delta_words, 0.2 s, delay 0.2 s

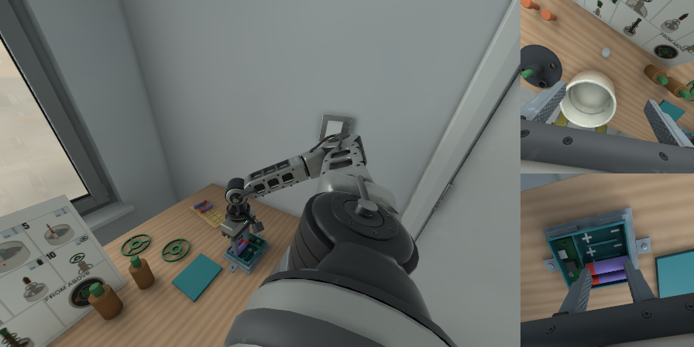R -65 482 401, 0 100 0, -54 0 -84, 46. L -421 271 79, 0 100 0, 26 0 97, 110. Base. Camera 1332, 0 48 88, 100 0 0

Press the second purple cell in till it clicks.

R down 7 tipaway 0 close 10 B500500500
